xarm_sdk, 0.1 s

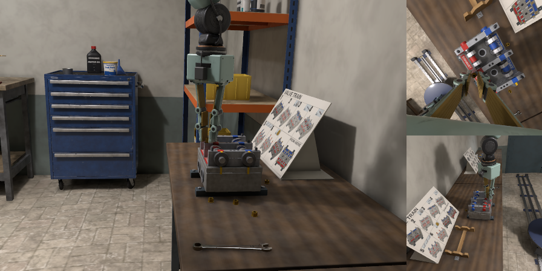R 221 -703 168, 0 0 -100, -64 -76 0, 20. Base. Camera -879 -543 427, 96 -13 -23, -12 -99 3
arm.set_servo_cartesian([220.6, -703.2, 167.6, 179.8, -0.1, -40.1])
arm.set_gripper_position(98)
base.move(0.0, 0.0, 0.0)

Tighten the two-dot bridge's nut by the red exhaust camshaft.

arm.set_servo_cartesian([221.0, -702.8, 167.6, 179.8, -0.1, -19.4])
